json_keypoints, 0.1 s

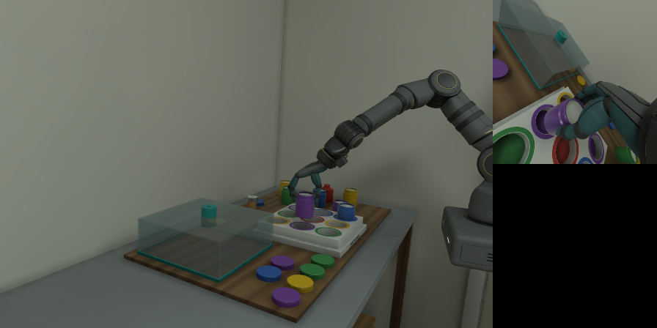R 552 150 138, 0 0 -100, 99 10 0, 46, tips 13 8 105, 18 67 105, 3 68 105. Base. Camera 312 1167 420, 38 -91 -18, -92 -39 4
{"arm": {"points": [552.7, 150.0, 258.0, 519.2, 146.3, 138.2, 585.3, 153.0, 137.9], "thumb": [13.5, 8.5, 104.8], "index": [17.8, 67.5, 105.3], "middle": [2.9, 67.6, 105.1]}, "base": [0.0, 0.0, 0.000]}

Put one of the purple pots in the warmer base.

{"arm": {"points": [554.5, 157.0, 241.5, 528.7, 154.2, 121.5, 580.4, 159.7, 121.5], "thumb": [13.5, 30.5, 101.8], "index": [17.1, 53.8, 103.4], "middle": [4.0, 59.3, 103.5]}}
